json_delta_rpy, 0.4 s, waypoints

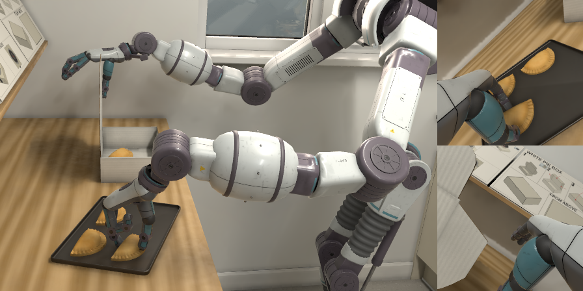R 973 -157 1052, 45 16 -88, 84 27 48, 119, tips 21 -14 152, 30 130 154, 6 130 154. L 713 584 887, -8 2 -100, -97 23 8, 20, tips 22 -30 153, 23 -85 154, 9 -54 82. Base. Camera 567 1622 1507, -4 -94 -34, -100 1 6

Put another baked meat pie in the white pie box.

{"right": {"position": {"x": 0.2, "y": 0.2, "z": -0.4}, "thumb": {"thumb_x": -0.1, "thumb_y": 0.2, "thumb_z": 0.0}, "index": {"index_x": 0.1, "index_y": -0.1, "index_z": 0.0}, "middle": {"middle_x": -0.1, "middle_y": -0.1, "middle_z": 0.0}}, "left": {"position": {"x": -0.1, "y": 0.0, "z": 4.2}, "rotation": {"roll": 0.0, "pitch": 0.2, "yaw": 0.0}, "grip": 0.04, "thumb": {"thumb_x": 1.1, "thumb_y": -9.7, "thumb_z": -1.8}, "index": {"index_x": 1.1, "index_y": 8.3, "index_z": -2.0}, "middle": {"middle_x": 0.0, "middle_y": -1.1, "middle_z": -2.1}}, "base": {"forward": 0.0, "left": 0.1, "turn_left": 0.0}}
